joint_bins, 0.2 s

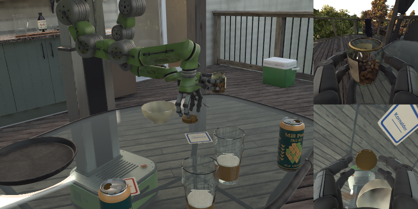R joints -11 27 44 29 138 122 -121, 624 -88 57, 0 0 -100, -1 -100 0, 60, tips 18 -38 146, 18 38 146, -18 38 146, -18 -38 147. L joints -1 -32 30 91 101 33 -25, 550 303 74, 88 43 -17, 44 -90 0, 66, tips 19 41 146, 18 -42 146, -18 -42 146, -18 40 146. Torso joints 605. Camera 1283 -1107 518, -60 73 -33, 78 62 -5

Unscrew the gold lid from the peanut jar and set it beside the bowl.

127 128 130 128 126 131 127 189 127 120 128 128 136 128 128 136 128 128 120 128 127 129 126 129 124 129 131 104 128 128 128 128 128 128 128 128 128 128 128 128 128
